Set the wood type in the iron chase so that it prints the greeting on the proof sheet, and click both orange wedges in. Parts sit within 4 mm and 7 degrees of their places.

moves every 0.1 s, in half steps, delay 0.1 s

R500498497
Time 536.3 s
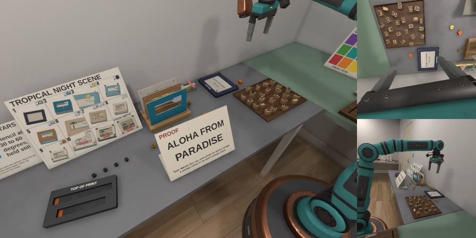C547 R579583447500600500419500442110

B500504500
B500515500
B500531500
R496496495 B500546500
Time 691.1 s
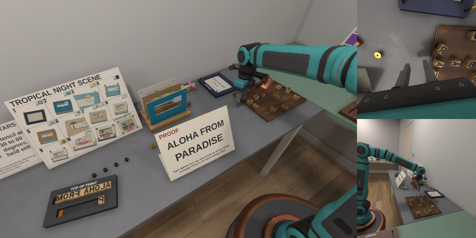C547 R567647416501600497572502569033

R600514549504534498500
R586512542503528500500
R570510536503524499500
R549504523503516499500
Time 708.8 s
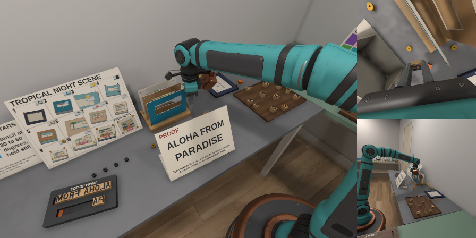C547 R497631389501600493492507599024

R374500404496494502500
R377500402496494500500
R380498401494494499500
R383498396496494502500
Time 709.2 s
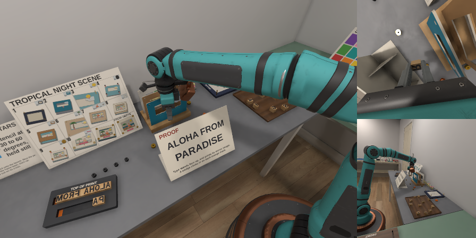C547 R475631372502600491488509599024

R384500395496494501500
R386500390496494501500
R389500389494494501500
R390500386494494501500
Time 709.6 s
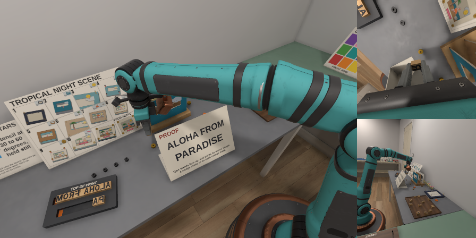C547 R454631354503599489485511598024

R394498383494494501500
R395500380496494501500
R396502379496494501500
R397512378496494501500
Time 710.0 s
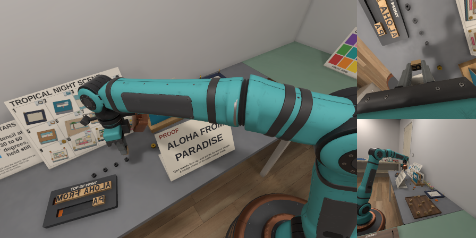C547 R435631333503599487481513597024

R398526378494494499500
R401548377494494499500
R406566381496494501500
R419578397496496501500
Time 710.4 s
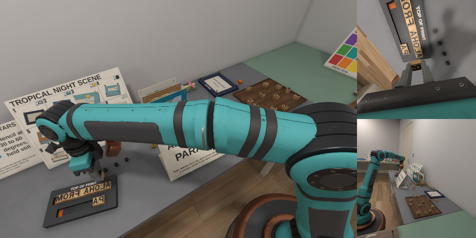C547 R417636311505599485478516596024

R439576419498496501500
R465564452
R485546478
R498522493
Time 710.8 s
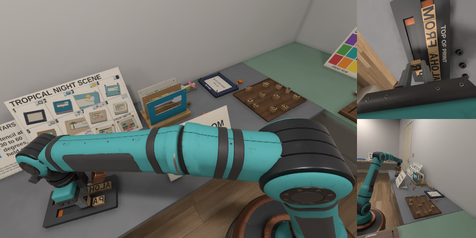C547 R407649298505599484475517595024

hold
hold
R502498501
hold
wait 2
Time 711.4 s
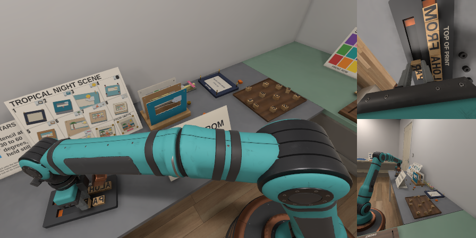C547 R406652298504599483475517595024

R504496501
hold
hold
R504496501
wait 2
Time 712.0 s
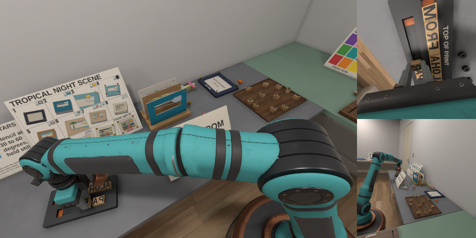C547 R407652298505599483475517595024

hold
R502502501
R504506501
R503508503
R505504505
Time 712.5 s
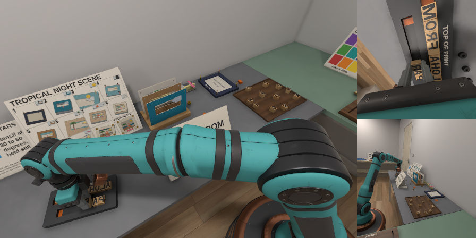C547 R407652298504599483475517595024

R505502505508500502500
R506504502515500504500
R509508498525500507500
R509510496527500507500
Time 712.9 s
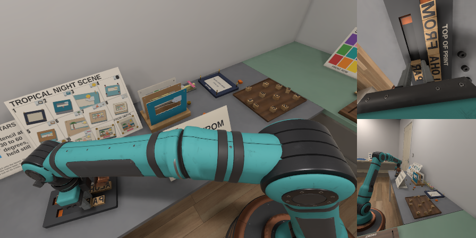C547 R407654299503599489475511596024

R509506496519500505500
R505502497510500502500
hold
hold
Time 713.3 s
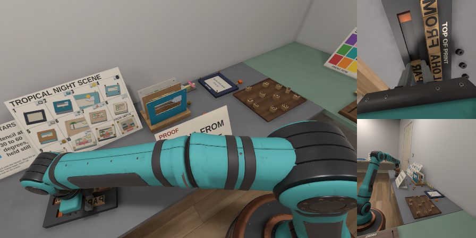C547 R408655299500600500475500597024

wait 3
R504496499
R505496497
hold
hold
R503496497500500500510
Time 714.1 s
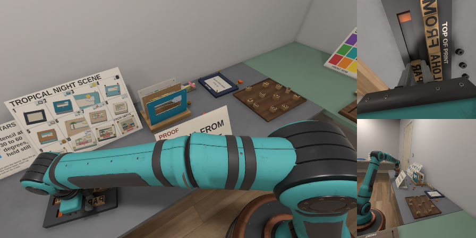C547 R408655299500600500475500597024

R503496497500500500509
hold
R502498500
R503492503
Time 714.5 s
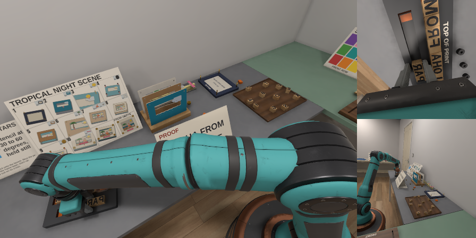C547 R408655298500600500475500597033

R509462506500498500500
R516428517500494500500
R539406541499488502500
R562406569499482502500
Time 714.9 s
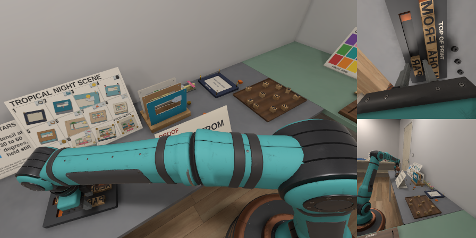C547 R410648300500600500473500596033

R587418594500474500500
R599430610500470500500
R605448615500466500500
R609464616500466500500
